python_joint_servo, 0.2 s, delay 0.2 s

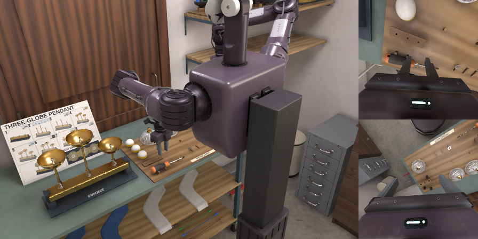R joints -23 129 23 109 -76 32 156, 425 -366 365, -7 -4 -100, 48 88 -6, 110. L joints 91 2 -127 77 -53 8 -2, 476 7 78, 0 0 -100, 17 -99 0, 36. Torso joints 856. Base. Camera -513 705 933, 67 -55 -49, -65 -76 -4
right.servo_j([-0.409, 2.249, 0.396, 1.907, -1.325, 0.553, 2.729])
right.gripper.move(0.110)
left.servo_j([1.585, 0.029, -2.223, 1.352, -0.933, 0.143, -0.031])
left.gripper.move(0.036)
torso.move(0.856)
base.move(0.000, 0.000, 0.000)

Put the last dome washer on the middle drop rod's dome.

right.servo_j([-0.408, 2.252, 0.402, 1.914, -1.326, 0.554, 2.740])
left.servo_j([1.587, 0.037, -2.224, 1.362, -0.930, 0.139, -0.032])
base.move(0.000, -0.030, -0.192)
